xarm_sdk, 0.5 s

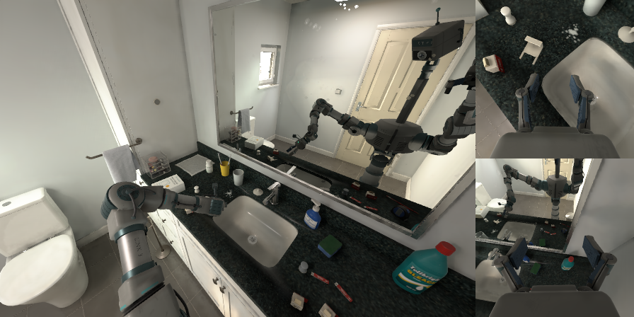R 645 -108 1597, 91 11 -41, 15 -99 8, 96. L 459 573 1016, 48 51 -72, 73 -69 0, 57. Base. Head 43 31. Camera 71 66 1701, 62 58 -53, 68 -73 0
right.set_servo_cartesian([644.5, -107.8, 1596.8, 169.5, -65.4, 18.3])
right.set_gripper_position(850)
left.set_servo_cartesian([459.4, 573.2, 1016.4, 180.0, -44.2, 46.7])
left.set_gripper_position(503)
base.move(0.0, 0.0, 0.0)
head.move(42.9, 31.5)

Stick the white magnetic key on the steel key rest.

right.set_servo_cartesian([643.8, -115.3, 1595.7, 170.3, -65.5, 17.6])
left.set_servo_cartesian([459.3, 568.2, 1018.7, 180.3, -44.4, 46.5])
base.move(-2.3, 63.7, 0.0)
